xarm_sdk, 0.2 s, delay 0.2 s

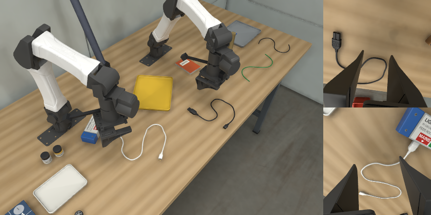R 289 -282 107, -3 -1 -100, -87 49 2, 75. L 409 177 81, 1 1 -100, 3 100 1, 46. Camera 793 -588 865, -41 53 -74, 79 62 0
right.set_servo_cartesian([288.9, -281.7, 107.1, 178.6, -1.6, -119.0])
right.set_gripper_position(850)
left.set_servo_cartesian([408.6, 177.1, 80.6, 179.4, 0.7, 178.5])
left.set_gripper_position(521)

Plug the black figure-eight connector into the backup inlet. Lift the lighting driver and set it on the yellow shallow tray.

right.set_servo_cartesian([244.9, -276.3, 97.2, 178.3, -1.0, -92.9])
left.set_servo_cartesian([417.6, 127.0, 65.0, 179.5, 0.9, 176.7])
